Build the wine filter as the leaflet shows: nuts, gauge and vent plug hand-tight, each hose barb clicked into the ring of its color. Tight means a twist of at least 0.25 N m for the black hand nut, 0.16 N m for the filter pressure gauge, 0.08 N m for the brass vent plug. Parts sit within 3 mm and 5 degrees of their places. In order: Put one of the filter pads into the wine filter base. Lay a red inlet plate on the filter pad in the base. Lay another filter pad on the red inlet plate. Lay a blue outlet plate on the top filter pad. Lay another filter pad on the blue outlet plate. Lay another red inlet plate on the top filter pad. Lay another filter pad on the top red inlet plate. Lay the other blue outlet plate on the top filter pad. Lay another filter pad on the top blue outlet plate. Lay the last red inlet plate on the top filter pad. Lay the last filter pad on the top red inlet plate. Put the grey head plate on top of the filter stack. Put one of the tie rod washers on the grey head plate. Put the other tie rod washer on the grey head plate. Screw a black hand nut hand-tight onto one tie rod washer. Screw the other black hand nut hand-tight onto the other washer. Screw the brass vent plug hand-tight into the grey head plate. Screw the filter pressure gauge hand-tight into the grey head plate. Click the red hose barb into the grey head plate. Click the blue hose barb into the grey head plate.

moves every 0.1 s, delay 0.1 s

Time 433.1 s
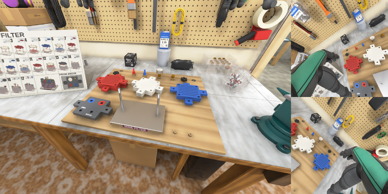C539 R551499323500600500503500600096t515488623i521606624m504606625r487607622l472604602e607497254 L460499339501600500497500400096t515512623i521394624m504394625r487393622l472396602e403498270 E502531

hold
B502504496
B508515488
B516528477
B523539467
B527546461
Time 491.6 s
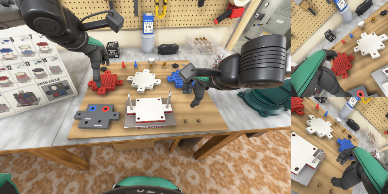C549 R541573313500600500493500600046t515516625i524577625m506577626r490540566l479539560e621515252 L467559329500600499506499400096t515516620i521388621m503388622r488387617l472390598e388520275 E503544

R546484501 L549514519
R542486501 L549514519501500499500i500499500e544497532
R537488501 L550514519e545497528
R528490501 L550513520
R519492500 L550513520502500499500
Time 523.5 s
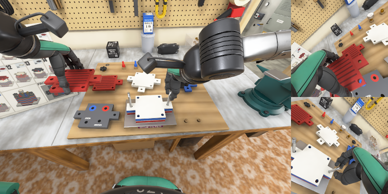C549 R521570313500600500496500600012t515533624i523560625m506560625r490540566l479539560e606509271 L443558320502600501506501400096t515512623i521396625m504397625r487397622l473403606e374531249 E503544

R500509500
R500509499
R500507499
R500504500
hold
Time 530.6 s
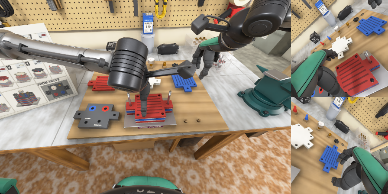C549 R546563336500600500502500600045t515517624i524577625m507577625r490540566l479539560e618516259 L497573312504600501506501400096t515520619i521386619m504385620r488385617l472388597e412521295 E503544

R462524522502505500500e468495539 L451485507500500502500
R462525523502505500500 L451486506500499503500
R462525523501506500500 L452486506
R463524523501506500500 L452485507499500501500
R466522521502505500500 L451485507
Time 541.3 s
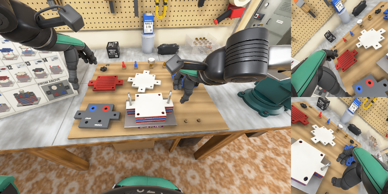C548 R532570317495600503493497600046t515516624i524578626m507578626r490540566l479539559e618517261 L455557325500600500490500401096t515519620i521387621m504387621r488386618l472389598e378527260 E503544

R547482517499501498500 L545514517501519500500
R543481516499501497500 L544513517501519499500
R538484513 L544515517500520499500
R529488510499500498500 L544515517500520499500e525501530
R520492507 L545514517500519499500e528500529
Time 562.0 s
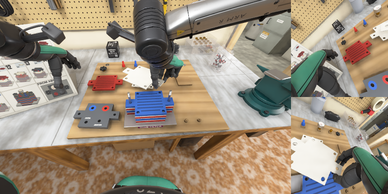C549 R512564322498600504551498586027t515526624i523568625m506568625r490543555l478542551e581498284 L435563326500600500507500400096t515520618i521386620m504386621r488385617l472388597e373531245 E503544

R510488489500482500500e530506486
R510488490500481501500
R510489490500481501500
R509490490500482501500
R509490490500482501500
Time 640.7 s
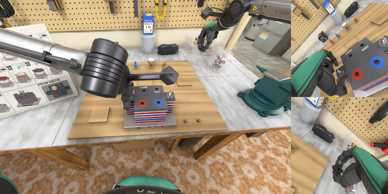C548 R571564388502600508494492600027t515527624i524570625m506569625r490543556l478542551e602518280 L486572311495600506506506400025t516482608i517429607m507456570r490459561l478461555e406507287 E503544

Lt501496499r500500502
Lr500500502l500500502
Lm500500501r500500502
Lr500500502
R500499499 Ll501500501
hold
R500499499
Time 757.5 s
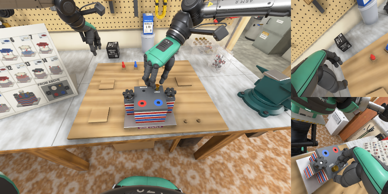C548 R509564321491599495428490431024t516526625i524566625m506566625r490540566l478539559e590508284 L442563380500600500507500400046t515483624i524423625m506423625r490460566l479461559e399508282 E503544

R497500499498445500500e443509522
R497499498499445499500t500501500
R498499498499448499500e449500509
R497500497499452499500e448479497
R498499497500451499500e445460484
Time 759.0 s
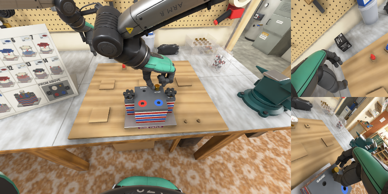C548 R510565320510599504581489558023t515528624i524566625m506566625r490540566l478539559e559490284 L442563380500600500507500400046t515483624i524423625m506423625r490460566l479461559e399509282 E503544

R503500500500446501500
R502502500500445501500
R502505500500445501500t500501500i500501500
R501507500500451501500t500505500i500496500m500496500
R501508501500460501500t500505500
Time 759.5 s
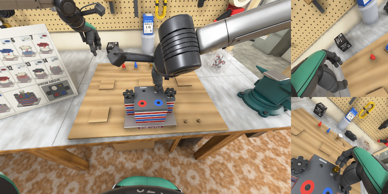C548 R510566320502599511493489599022t515528624i524566625m506566625r490540566l478539559e589493276 L442563380500600500507500400046t515483624i524423625m506423625r490460566l479461559e399509282 E503544

R501506502500474501500t500505500m500496500
Rt499504500i500496500m500496500
Rt499499500i500496500m500496500
Ri500501500m500495500
R501505502499510500500t500507498i499498499m500498499r500500499
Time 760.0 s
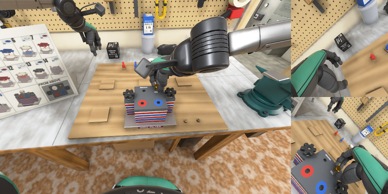C548 R510567321498599512463488592013t516533625i524561626m506560625r490540566l478539559e602500271 L442563380500600500507500400046t515483624i524423625m506423625r490460566l479461559e399509282 E503544

R502505501499524500500t501519494i499493498m500495497r500500497l501500498
R501505501499540500500t502528489i498487496m500490495e458482520
R499504501499553500500t503527489i498485495m500489495r500500497l501501497e440479524
R499504502500560499500i497484494r500500497e431484525
R499504502500562499500t505525489m499490495r500500497l501500498e431494523
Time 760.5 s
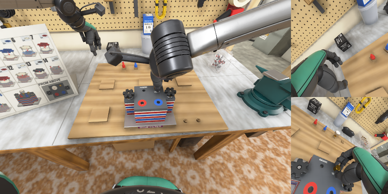C548 R510567320504599510523489597007t514537623i525561625m507557624r490540563l479540556e587494278 L442563380500600500507500400046t515483624i524423625m506423625r490460566l479461559e399508282 E503544

R499504502500562499500i496486495r500500497l500500498
R500504502500562499500t508526489r500500497l500500498
R500504502500562499500e451510511
R500503502499562499500i497485494r500501497l500501498e458511508
R500503502500562499500e473523513
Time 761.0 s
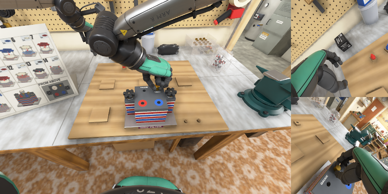C548 R509567320511599501597489522007t513537623i524561625m506557624r490540559l479540554e557494287 L442563380500600500507500400046t515483624i524423625m506423625r490460566l479461559e399509282 E503544

R501504502500562499500e481522511
R501504502499561499500t509525489r500501499l500501499e484514506
R501504502499561499500
R501504502500561500500
R502504502500561500500i496484493r499501499l500500499
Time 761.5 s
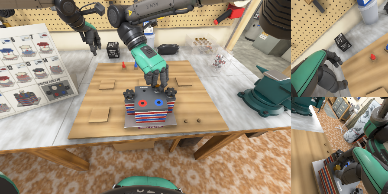C548 R509567320506599491563489423007t514537623i525561625m506557624r490541557l478542551e548502291 L442563380500600500507500400046t515483624i524423625m506423625r490460566l479461559e400508282 E503544

R502504501499555500500e535510505
R501504501498546500500e538511503
R500503500498531500500e528509502
Rt508524490i497481493r500501500
hold
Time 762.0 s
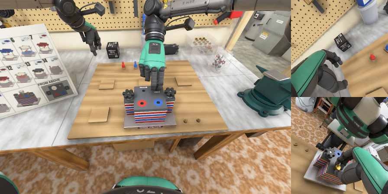C548 R508567321497599490491489401007t515538623i524562625m506556624r490542556l478542551e563507293 L442563380500600500507500400046t515483624i524423625m506423625r490460566l479461559e399508282 E503544

hold
Rm500496498
Ri494479492m500501501
R500503498499502500500
R500504498499509500500
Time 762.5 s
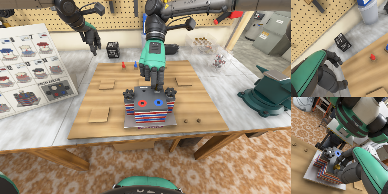C548 R508567321497599490490489401004t516538623i525563626m505551622r490543556l478542551e564507293 L442563380500600500507500400046t515483624i524423625m506423625r490460566l479461559e399508282 E503544

R500504499499518500500e519505499
R500504499499528500500e530505496
R501504499499536500500e536498490
R500504498498539500500
R500504498498540500500i496478491m500502501
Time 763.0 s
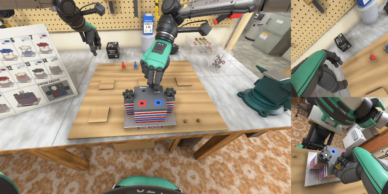C548 R509567322493599493449490415004t517538623i524564626m505551622r490543556l478542551e575506290 L442563380500600500507500400046t515483624i524423625m506423625r490460566l479461559e399509282 E503544

R500504498499540500500
R499504498499540501500
R498504498498535501500i497479492m501503502
R498504499498528501500i497478491
R497504499498517500500
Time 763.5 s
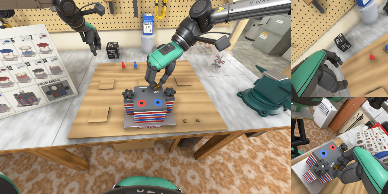C548 R510567322489599498407489464004t517538623i523564626m505551622r490543556l478542551e592501279 L442563380500600500507500400046t515483624i524423625m506423625r490460566l479461559e399509282 E503544

R497504499499508500500
hold
hold
hold
Ri498477491m500504502
R497504499498502501500
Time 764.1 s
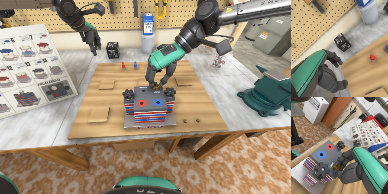C548 R510567322489599500404489474004t517538623i523564626m506551622r490543556l478542551e595499276 L442563380500600500507500400046t515483624i524423625m506423625r490460566l479461559e399509282 E503544

R497504499498511501500
R498504498498521500500e512499489
R497504498499517500500t505524489i495478490m500500499e511502492
R497504499499508501500
hold
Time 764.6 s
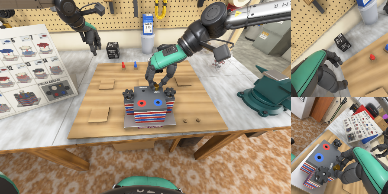C548 R510567322489599503401489494005t514538623i525562625m506554623r490543556l478542551e599498272 L442563380500600500507500400046t515483624i524423625m506423625r490460566l479461559e399509282 E503544

Rt509524489m500499500
Rt508520492i496483493
Rt503508498i498493498
R497504500498501500500t500499500i500501500m500501500
Rt500499500i500501500m500502500
Rt500498500i500502500m500503500
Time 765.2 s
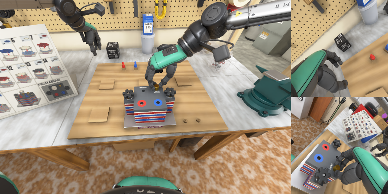C548 R510567322489599502401489495008t514536623i525563625m506555624r490543556l478542551e599498272 L442563380500600500507500400046t515483624i524423625m506423625r490460566l479461559e399509282 E503544

Rt500498500i500503500m500503500
Rt500495500i500505500m500506500r500500501l500500501
Rt501493501i499502500m500507501r500498504l501499504
Rt501492501i499500500r500499503l501497504
Rt502491502m501504501r500498506l500499504
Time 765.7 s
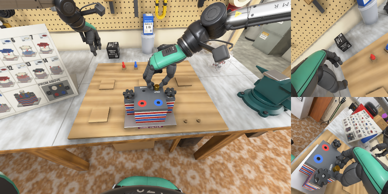C548 R510567322489599502401489495017t514533623i525567625m506563624r490542558l478541553e599498272 L442563380500600500507500400046t515483624i524423625m506423625r490460566l479461559e399509282 E503544

Rt502491502i499499500r500500504l500500503
Rt502491503r500500504l500500503
Rt503491503r500500502
Rt503490503r500500502l501500502
hold
Rt503489502r500500501
R502505500498499500500t503489502r500499501l500499501
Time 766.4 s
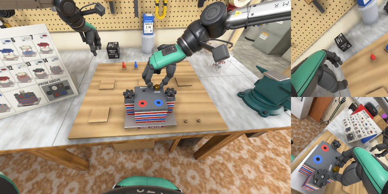C548 R509567322489599502401489495020t514531624i524565625m507565625r490541565l479540559e599498272 L442563380500600500507500400046t515483624i524423625m506423625r490460566l479461559e399509282 E503544

R502503500498488500500t503488502
R501500501499475500500
R500497502499462500500
R499495502498452500500t499497500
R497495501498447500500t498506499
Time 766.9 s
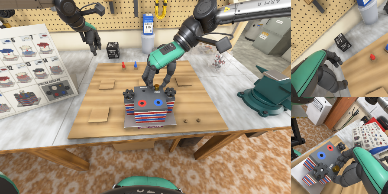C548 R509566322490599499408490461030t517520626i524565625m507565625r490540566l478539560e595503279 L442563380500600500507500400046t515483624i524423625m506423625r490460566l479461559e399509282 E503544

R496498500498446500500t498508499e447514531
R497499499499446499500e444509524
R497500498499446499500
R498502498499445499500
R498505498499446499500t500504500i500498500m500499501e451499505
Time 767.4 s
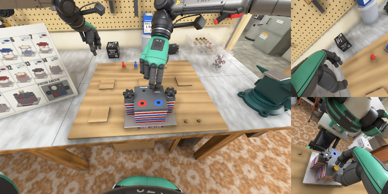C548 R509565321496599490482490402023t515527625i524565625m507565625r490540566l478539560e569510293 L442563380500600500507500400046t515483624i524423625m506423625r490460566l479461559e399508282 E503544

R498506498499454499500t500506500i500495500m500496501e456483495
R499506498499464499500t500507499i500495500m500495500e464479491
R500504498500479499500t500502500i500499500m500494500e479488495
R500503498500492499500t498505498i500497499m500498499e492496498
R500503499499498499500t498514496i499493498m500495498r500500499l501501499
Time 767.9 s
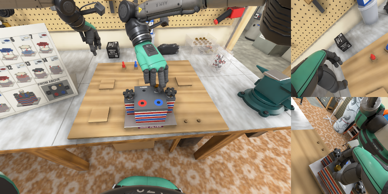C548 R509567321504599490552489416018t518529625i524563626m507561626r490540566l478539560e551504292 L442563380500600500507500400046t515483624i524423625m506423625r490460566l479461559e399508282 E503544

R500503499499501499500t499524492i498489497m499491496r500500497l501501497
R500503499499507499500t501532488i497485495m499487494e503506503
R500503499499515500500t501532487r500500497l501500497e511510505
R500503499499523500500r500500497l501500498
R500503499499528500500r500500497l500500498
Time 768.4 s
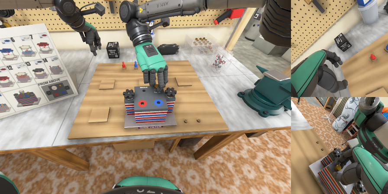C548 R509567321503599490545490411016t517530625i524562626m506560625r490540563l479539556e552506293 L442563380500600500507500400046t515483624i524423625m506423625r490460566l479461559e399509282 E503544

R500503499498531499500i498485494r500500497l500500498
R500503500498531500500t505529488r500501497l500500498
R500502500499527500500t507529488i497484494r500501497l500501498
R501502500499522500500t506528489i496486495l500501498
R501502499498513500500i496485495m500492496r500501498e513504500
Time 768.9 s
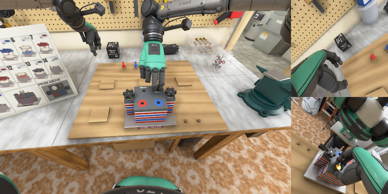C548 R509567321498599490496490401009t512535624i526562625m506556623r490541558l479540553e562506293 L442563380500600500507500400046t515483624i524423625m506423625r490460566l479461559e399509282 E503544

Rl500501499
Rm500492496r500501499l500501499
R500502499r499501499
R500502499499502500500
R500502499499509500500
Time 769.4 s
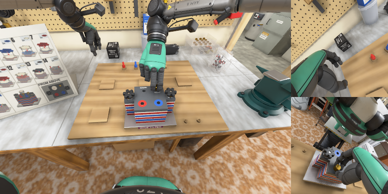C548 R509567321496599489485489402008t511536623i525562626m506555623r490542556l478541551e566507292 L442563380500600500507500400046t515483624i524423625m506423625r490460566l479461559e399509282 E503544

R501502500499517500500
R501502500499525500500
R501502500499531500500
R501502500499534500500
R501502500499534500500
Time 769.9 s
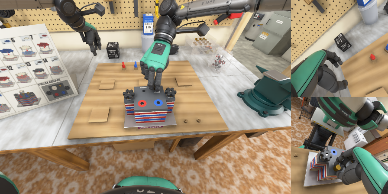C548 R509568321493599491454489412005t506537623i526561625m506554623r490542556l478542551e575505290 L442563380500600500507500400046t515483624i524423625m506423625r490460566l479461559e399509282 E503544

R501502500499530500500
R501502500500524500500
R501502500500514500500
R501502500499506500500
Rt511521491i496485495m499492497r500501500
